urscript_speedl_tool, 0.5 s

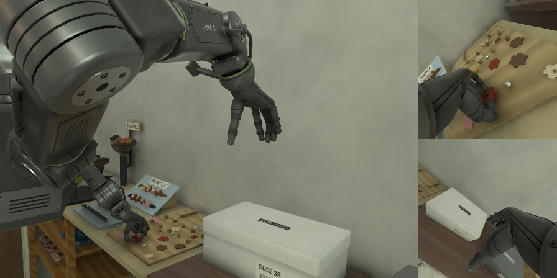R 79 76 613, 0 100 0, 73 0 68, 81, tips 13 -10 103, 18 89 104, 3 90 105, -11 90 102, -24 88 86. L -232 482 1015, 0 100 0, -66 0 -75, 15, tips 14 -19 90, 14 -58 91, 5 -37 57, -8 -34 51, -18 -33 46. Base. Camera 494, 0 13 99, 100 -2 0

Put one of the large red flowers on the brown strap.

speedl(in_tool([-0.001, 0.000, 0.000, 0.00, 0.00, 0.00]), a=5) # right
rq_move(0) # right
set_thumb([0.000, 0.000, 0.000]) # right
set_index([0.000, 0.000, 0.000]) # right
set_middle([0.000, 0.000, 0.000]) # right
set_ring([0.000, 0.000, 0.000]) # right
set_little([0.000, 0.000, 0.000]) # right
speedl(in_tool([-0.145, -0.037, -0.093, 0.00, 0.00, 0.04]), a=5) # left
rq_move(213) # left
set_thumb([0.000, 0.003, -0.001]) # left
set_index([0.000, 0.000, 0.000]) # left
set_middle([0.000, 0.000, 0.007]) # left
set_ring([0.000, 0.000, 0.001]) # left
set_little([-0.001, -0.002, 0.004]) # left
set_base([0.000, 0.000, 0.000])
